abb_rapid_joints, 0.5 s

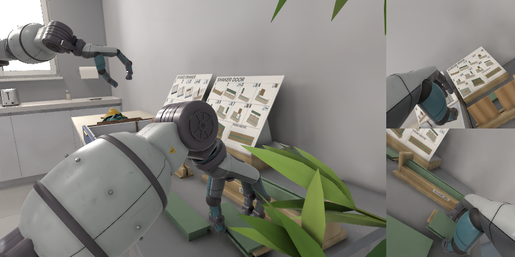R joints 22 29 -4 112 24 -80 13, 646 -332 37, 0 0 -100, 100 1 0, 50, tips 22 22 153, 30 93 155, 6 93 154. L joints 75 82 -62 143 29 -65 72, 576 298 335, 43 1 -90, -91 0 -43, 40, tips 21 -28 153, 30 -88 155, 6 -88 154. Torso joints 539. Base. Camera 347 -731 342, 45 87 -21, 88 -47 -4
T_ROB_R: MoveAbsJ [22.3,28.8,-3.5,112.0,23.9,-79.9,13.1], vmax, fine, tool0;
T_ROB_R: g_MoveTo 49.9;
T_ROB_R: Set_thumb [21.7,22.5,152.9];
T_ROB_R: Set_index [29.9,92.5,154.6];
T_ROB_R: Set_middle [5.6,92.9,154.4];
T_ROB_L: MoveAbsJ [74.6,81.9,-62.1,142.7,29.4,-65.3,71.9], vmax, fine, tool0;
T_ROB_L: g_MoveTo 39.6;
T_ROB_L: Set_thumb [20.8,-28.2,152.8];
T_ROB_L: Set_index [29.9,-88.4,154.6];
T_ROB_L: Set_middle [5.6,-88.1,154.3];
Set_torso [539.3];
Set_base [0.0,0.0,0.0];

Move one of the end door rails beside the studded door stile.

T_ROB_R: MoveAbsJ [21.9,28.4,-3.6,110.8,23.6,-78.9,13.2], vmax, fine, tool0;
T_ROB_R: g_MoveTo 34.9;
T_ROB_R: Set_thumb [22.4,37.5,150.4];
T_ROB_R: Set_index [29.7,82.4,153.1];
T_ROB_R: Set_middle [5.7,87.0,153.1];
T_ROB_L: Set_thumb [20.9,-28.0,152.8];
T_ROB_L: Set_index [29.9,-88.5,154.6];
T_ROB_L: Set_middle [5.6,-88.2,154.3];
Set_base [0.1,-0.1,0.0];
